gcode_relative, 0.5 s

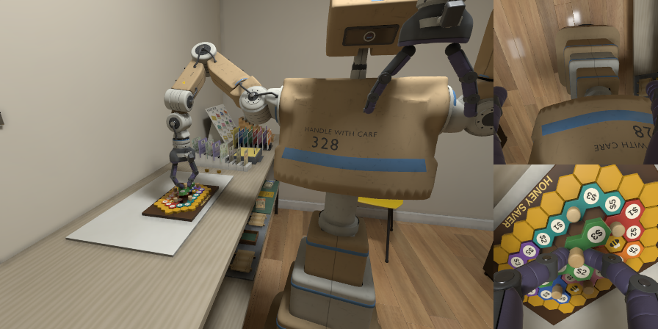R 68 -549 89, -1 -1 -100, 80 -59 0, 9, tips 0 -13 146, 0 13 146. L 271 85 411, 0 0 -100, 0 -100 0, 126, tips 0 75 146, 0 -74 147. Base. Camera 771 -41 455, -89 -33 -33, -35 94 0

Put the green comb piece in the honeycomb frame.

T1 G91 G1 X4.3 Y4.0 Z-21.5 A0.0 B0.0 C-1.2 S0.0
T2 G91 G1 X-0.3 Y-0.1 Z0.1
